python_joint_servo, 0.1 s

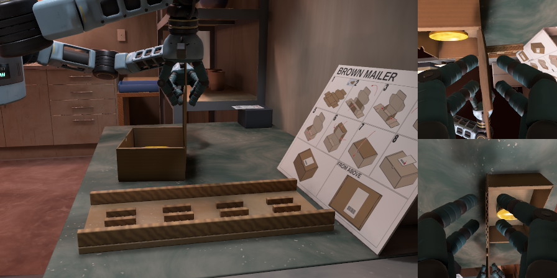R joints 95 32 -77 54 94 -102 -155, 598 -240 203, -1 17 -98, -100 2 2, 22, tips 19 -19 131, 19 19 131, -19 19 131, -19 -19 131. L joints 70 35 -60 72 113 -67 -153, 600 65 166, 12 -82 -57, 99 9 8, 21, tips 18 18 131, 19 -19 131, -19 -19 131, -19 19 131. Torso joints 584. Base. Camera 614 -1045 306, 5 97 -24, 100 -5 0
right.servo_j([1.665, 0.566, -1.337, 0.949, 1.637, -1.788, -2.702])
right.gripper.move(0.022)
right.move_thumb(0.019, -0.019, 0.131)
right.move_index(0.019, 0.019, 0.131)
right.move_middle(-0.019, 0.019, 0.131)
right.move_ring(-0.019, -0.019, 0.131)
left.servo_j([1.224, 0.614, -1.054, 1.252, 1.978, -1.166, -2.662])
left.gripper.move(0.021)
left.move_thumb(0.018, 0.018, 0.131)
left.move_index(0.019, -0.019, 0.131)
left.move_middle(-0.019, -0.019, 0.131)
left.move_ring(-0.019, 0.019, 0.131)
torso.move(0.584)
base.move(0.000, 0.000, 0.000)

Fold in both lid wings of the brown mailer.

right.servo_j([1.665, 0.567, -1.336, 0.950, 1.637, -1.790, -2.704])
right.move_thumb(0.019, -0.019, 0.132)
right.move_index(0.019, 0.019, 0.132)
right.move_ring(-0.019, -0.019, 0.132)
left.servo_j([1.226, 0.615, -1.053, 1.251, 1.979, -1.169, -2.662])
left.move_thumb(0.018, 0.019, 0.131)
